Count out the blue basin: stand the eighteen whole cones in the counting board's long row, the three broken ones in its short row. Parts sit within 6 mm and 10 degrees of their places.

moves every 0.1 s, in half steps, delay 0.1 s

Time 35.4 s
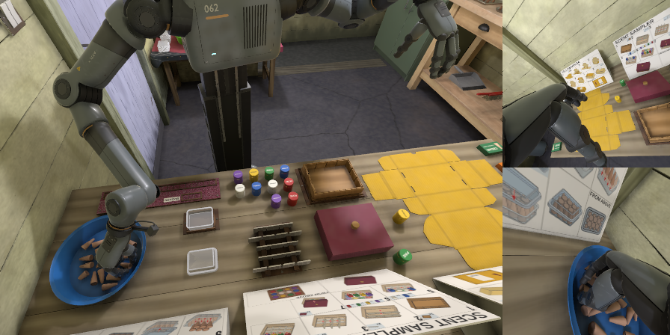C551 R411678296500600501441501419003t517533624i525562625m506544570r487541563e382597389 L613582400500600500449500586096t517513622i529394623m506393625r482393621e594583493

R501490502
R500476500
R500462504500498500500
R508448527500492500500
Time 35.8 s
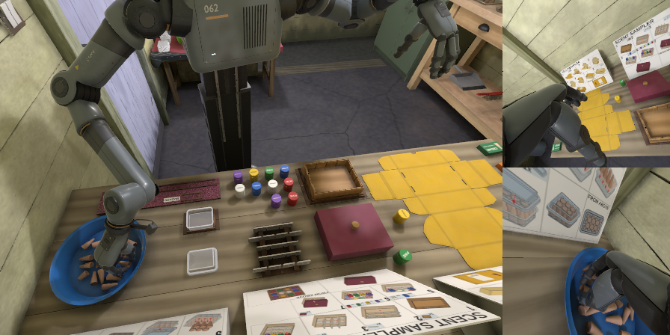C551 R411674297501600502441502419003t517533624i525562625m506544570r487541563e381596389 L613582400500600500449500586096t517513622i529394623m506393625r482393621e594583493

R519444557500486500500
R530458591500478500500e456448547
R540480615500472500500e457448557
R543494625500470500500e464454558
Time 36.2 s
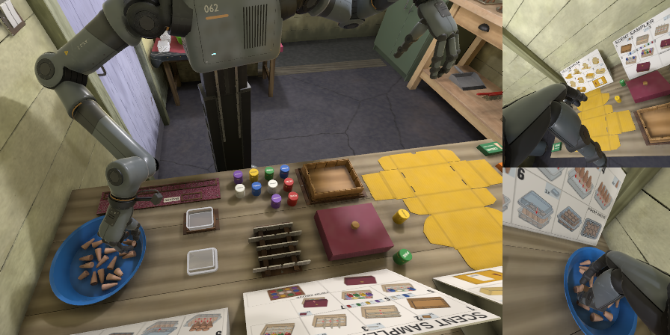C551 R416664312500600501452501412003t517533624i525562625m506544570r487541563e373587396 L613582400500600500449500586096t517513622i529394623m506393625r482393621e594583493

R546500626499468498500e473458557
R544510622499468498500e480468555
R541522615502470499500e489484549
R532540590502478499500e500508539
